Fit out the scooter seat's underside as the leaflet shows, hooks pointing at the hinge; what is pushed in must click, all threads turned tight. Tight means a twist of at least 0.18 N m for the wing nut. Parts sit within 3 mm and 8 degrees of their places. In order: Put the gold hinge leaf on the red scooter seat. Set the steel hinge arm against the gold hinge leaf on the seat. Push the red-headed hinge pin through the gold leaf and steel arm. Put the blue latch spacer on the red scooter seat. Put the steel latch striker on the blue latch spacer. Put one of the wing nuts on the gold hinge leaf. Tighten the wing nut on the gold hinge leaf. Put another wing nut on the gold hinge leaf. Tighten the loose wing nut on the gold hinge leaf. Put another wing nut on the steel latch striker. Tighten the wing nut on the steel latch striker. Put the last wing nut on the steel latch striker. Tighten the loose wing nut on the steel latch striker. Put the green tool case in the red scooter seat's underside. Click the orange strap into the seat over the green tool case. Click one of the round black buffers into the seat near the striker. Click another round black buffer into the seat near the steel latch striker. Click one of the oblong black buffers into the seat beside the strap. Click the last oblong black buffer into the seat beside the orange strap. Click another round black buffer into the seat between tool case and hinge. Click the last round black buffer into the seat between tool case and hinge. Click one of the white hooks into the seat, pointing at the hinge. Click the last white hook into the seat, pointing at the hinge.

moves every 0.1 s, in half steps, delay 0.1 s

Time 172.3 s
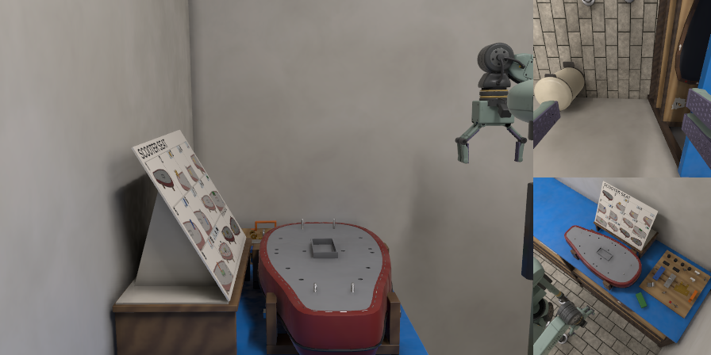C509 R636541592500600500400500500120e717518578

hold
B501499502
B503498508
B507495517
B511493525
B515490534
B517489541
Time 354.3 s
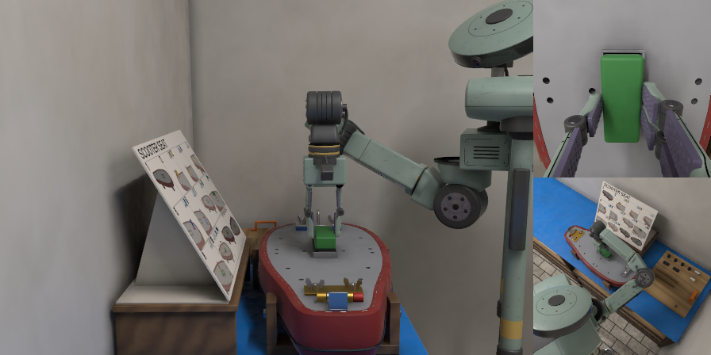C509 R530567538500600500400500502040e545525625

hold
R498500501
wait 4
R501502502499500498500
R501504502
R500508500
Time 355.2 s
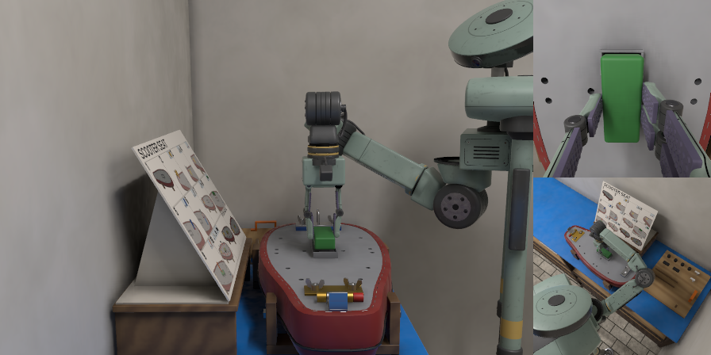C509 R530568538500600500400500502040e545526625

R500508500
R500508500
R500508500
R500510500
R500510500
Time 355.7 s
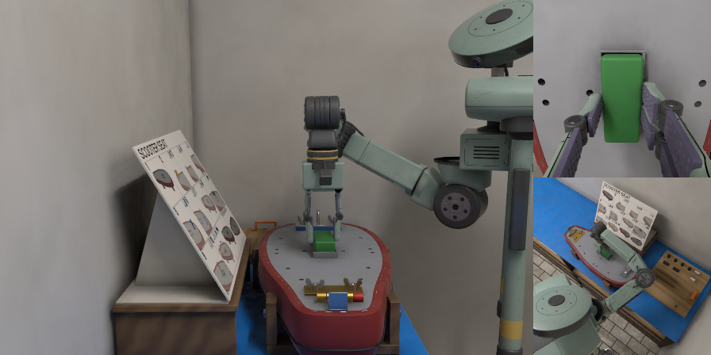C509 R530570538501600500400501503040e544527626

R500510500
R500506500
hold
hold
R500504500500500500511
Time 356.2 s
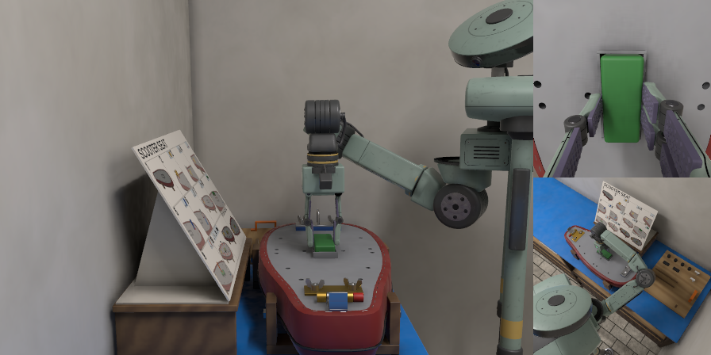C509 R530571538501600500400501503040e544527626

hold
hold
R500500500
R499486504500500500526
R497464513
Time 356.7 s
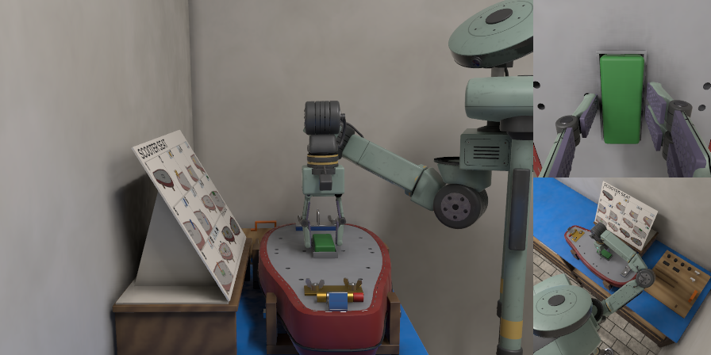C509 R530572538501600500400501503052e544528626

R492452539
R487462574
R480472603
R478478613
R478478611
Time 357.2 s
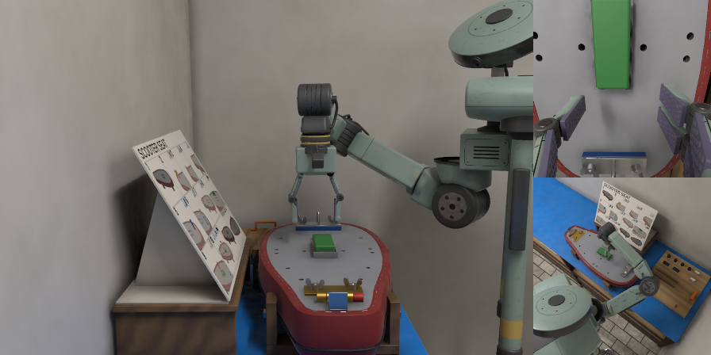C509 R527562554500600500400500503077e550527636

R478478611
R476480612e556506564
R476484614e566496561
R478494613e566498555
R478508611e570496552
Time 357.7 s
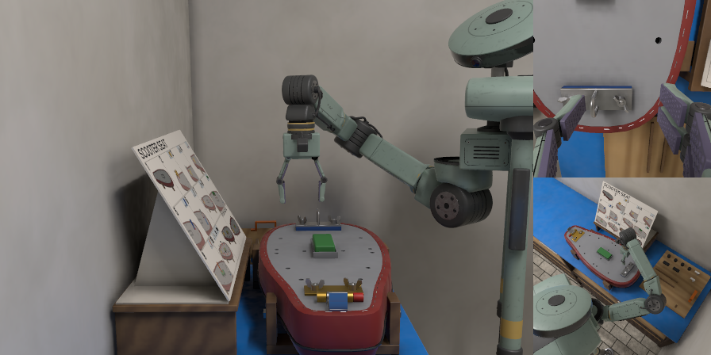C509 R521558583501600499400501503077e564530653

R476522612e564506547
R478528611e557518545
R479534609e558512538
R479536607e554510533
R479536607e545520529
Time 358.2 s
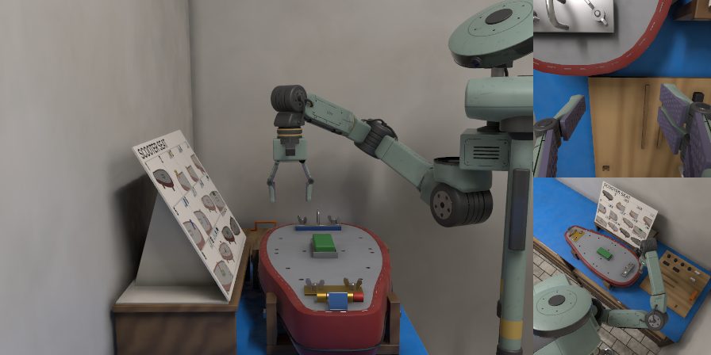C509 R515564612501600500400501502077e579532665

R479536607e542516524
R477536608e542502518
R479534607e533508516
R479536607e523522517
R477536609
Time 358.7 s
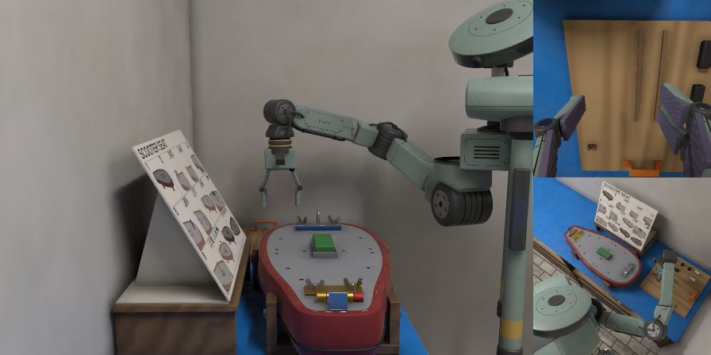C509 R510573639501600499400501502077e590535671

R477536609
R478536605
R478536605
R477536608
R477534608
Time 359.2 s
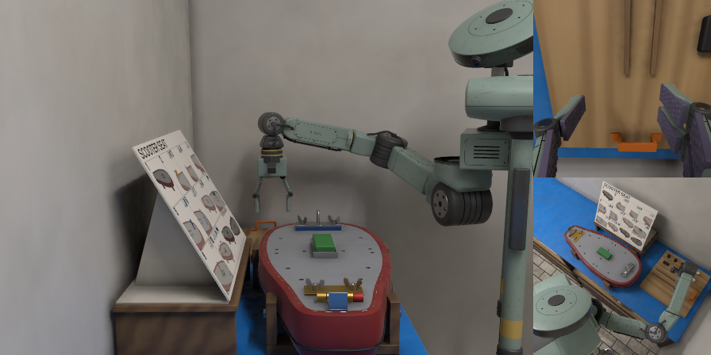C509 R504583667501600499400501502077e591542674

R478534605
R480532596502502501500
R483526577
R487516551
R493506520
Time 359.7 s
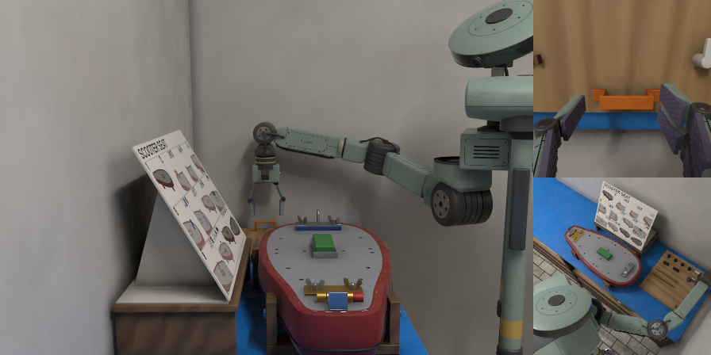C509 R500591691501600499400501503077e586547673

hold
hold
R498500499
R498508499
R498524499501498502500
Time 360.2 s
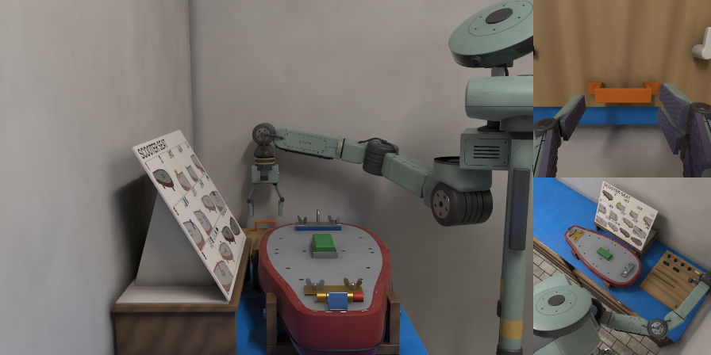C509 R499591693501600500400501503077e585548673

R498536501
R501542502
R500536500
R499528498
R499516498
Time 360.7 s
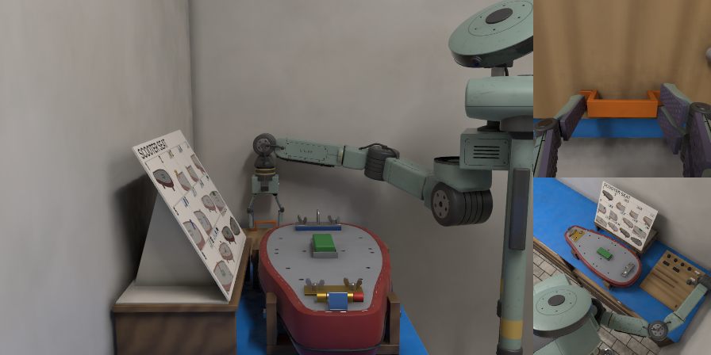C509 R499600693500600500400500502077e587552674

R500508500
hold
hold
R500498500500500500477
hold
hold
